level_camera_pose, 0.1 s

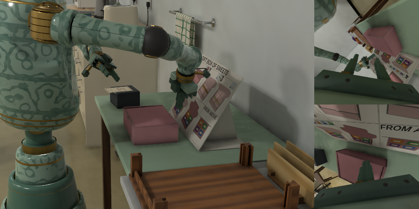R 89 501 1599, -12 93 35, 54 36 -76, 0. L -180 443 1792, 49 33 -81, 65 49 59, 48. Base. Camera 1412, 0 30 95, 100 -1 0
R522625650488593535554536424000 L455611698549533419565549559048 B500500500

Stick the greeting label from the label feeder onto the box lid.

L453611702554529421554560559045
